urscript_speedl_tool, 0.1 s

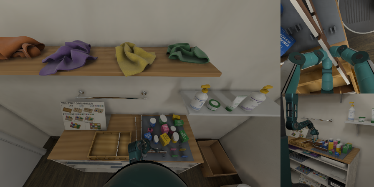R 28 837 230, 2 100 2, -78 3 -63, 0, tips 0 -6 152, 11 6 153, -6 3 151. Base. Head 8 44. Camera 943, 0 69 72, 100 0 0

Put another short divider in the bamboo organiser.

speedl(in_tool([-0.229, 0.162, -0.038, -0.05, 0.01, -0.93]), a=5)
rq_move(222)
set_thumb([0.000, 0.000, 0.000])
set_index([0.000, 0.000, 0.000])
set_middle([0.000, 0.000, 0.000])
set_base([0.000, 0.000, 0.00])
set_head([0.00, 0.00])
